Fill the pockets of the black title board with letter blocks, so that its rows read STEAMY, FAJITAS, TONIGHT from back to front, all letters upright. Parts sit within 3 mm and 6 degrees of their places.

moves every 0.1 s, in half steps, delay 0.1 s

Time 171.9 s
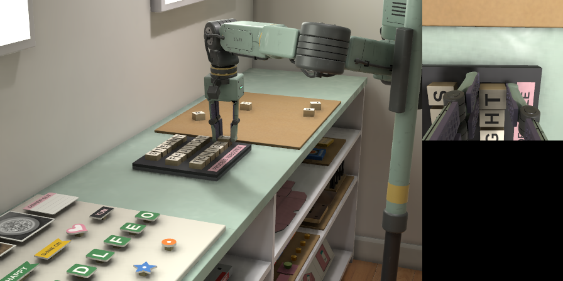C518 R507628660504600506593499463029e551561579

R500508500
hold
hold
R500500500500500500510
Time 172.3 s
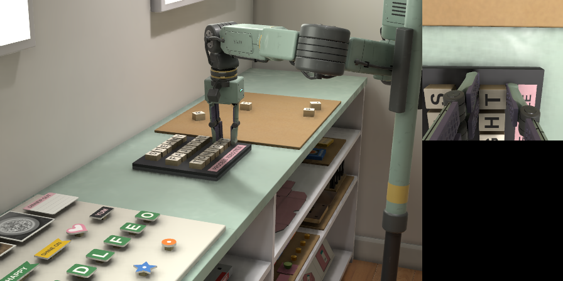C518 R507629660504600506593499464029e551561579

hold
hold
hold
R500498500
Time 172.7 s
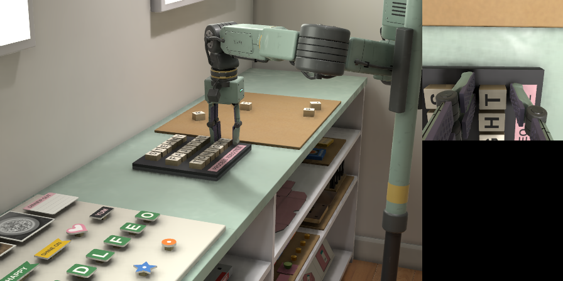C518 R507629660504600506593499464039e551561579

R502484498
R502472498
R502478498e500508498
R500492500e494534496
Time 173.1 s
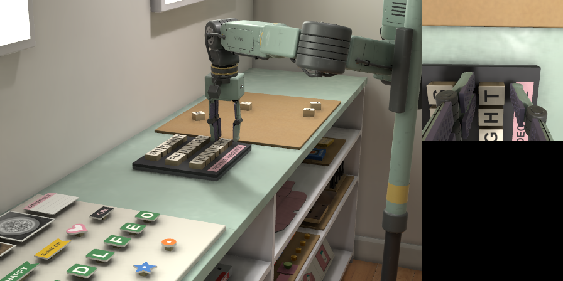C518 R508626660503600506593499464039e551560579

Re490552496
R508484498500500500540
R526444491500500500540
R548410479500500500540
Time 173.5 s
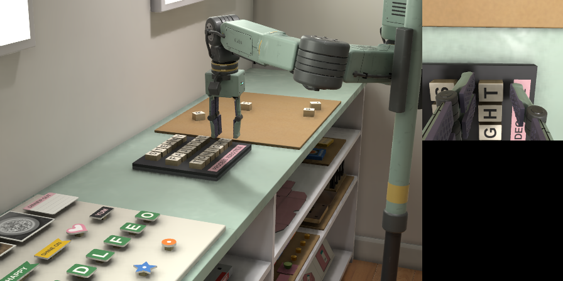C518 R508624660504600506593499464039e551567578

R571402472500500500540
R575418470500500498540
R561444475500500498540
R540468483498500498540e522500484
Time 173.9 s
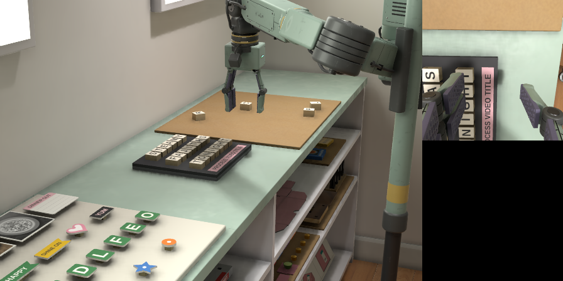C518 R520606655503600506593500464066e561558572

R520486492498500498540e502514494
R506498498500500498536e496512500
R500500500e500500500
hold
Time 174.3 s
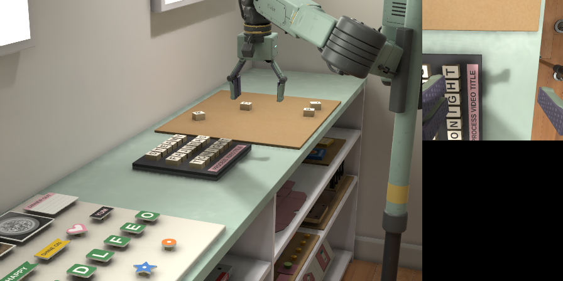C518 R526602653503600506593499464102e563559570

hold
hold
hold
hold
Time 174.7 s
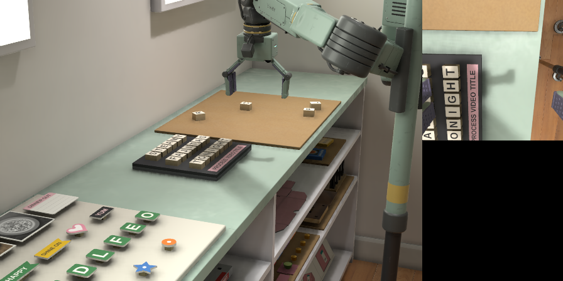C518 R526602653503600506593499464120e564558570

hold
hold
hold
hold
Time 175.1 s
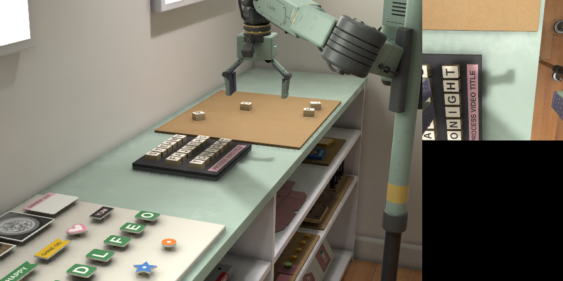C518 R526602653503600506593499464120e564558570

hold
hold
hold
hold
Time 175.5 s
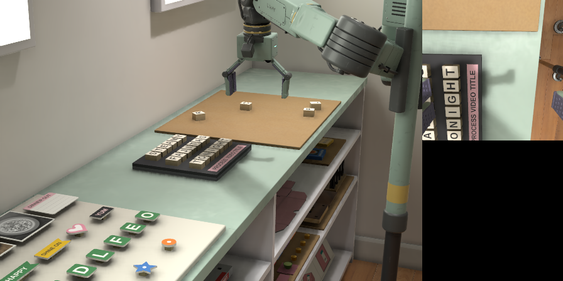C518 R526602653503600506593499464120e564558570

done
